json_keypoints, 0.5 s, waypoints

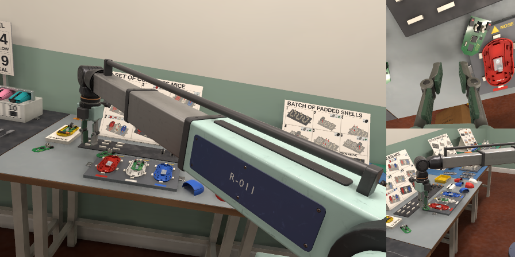R 627 -657 870, -1 0 -100, -96 28 1, 27. Camera 290 207 1275, -2 -94 -33, -99 -3 16
{"arm": {"points": [627.5, -657.3, 989.8, 649.2, -663.7, 869.7, 604.2, -650.4, 870.0]}}

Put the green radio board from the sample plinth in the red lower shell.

{"arm": {"points": [789.5, -682.8, 978.2, 809.5, -694.6, 858.2, 769.1, -670.7, 858.3]}}
